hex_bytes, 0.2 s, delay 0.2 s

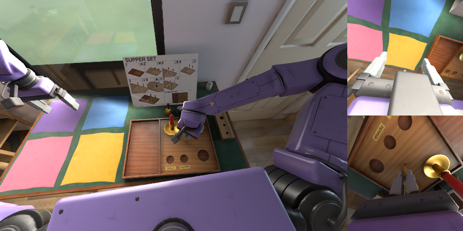R 67 523 210, 0 100 0, -84 0 54, 13. L -437 365 264, 0 100 0, 99 0 14, 94. Base. Head -8 58. Camera 630, 0 85 53, 100 0 0

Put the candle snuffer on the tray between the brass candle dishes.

802800866800800800EA4800800800800800800000800800800800800
